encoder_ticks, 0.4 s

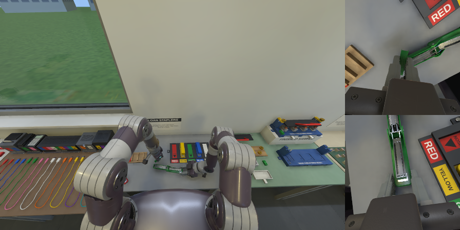R joints 11 56 53 85 -79 -48 -18, 331 -79 19, 13 71 -69, 98 -17 1, 33. L joints -15 27 54 85 9 10 -43, 393 92 91, 5 -4 -100, -75 -66 -1, 13. Torso joints 794. Base. Camera 24 -3 893, 71 -2 -70, -3 -100 0
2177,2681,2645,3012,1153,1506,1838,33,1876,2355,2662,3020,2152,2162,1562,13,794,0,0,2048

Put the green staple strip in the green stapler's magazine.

2178,2682,2645,3010,1152,1505,1836,0,1699,2302,2795,2894,2309,2222,1103,11,794,0,0,2048
